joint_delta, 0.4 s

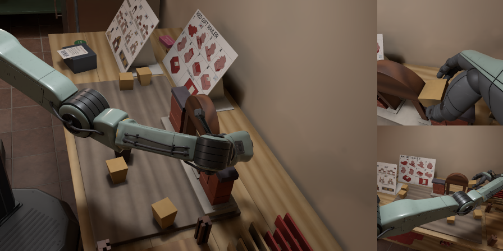R joints 2 67 37 54 -96 -23, 784 184 220, -45 47 -76, 71 70 2, 71, tips 20 11 149, 31 101 150, 9 101 150, -13 48 79. Torso joints 542. Base. Camera 941 -586 926, -25 73 -64, 90 41 12

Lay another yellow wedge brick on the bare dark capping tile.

R500501500500500501500t500500500i500500500m500500500r500500500 T537 B500500500
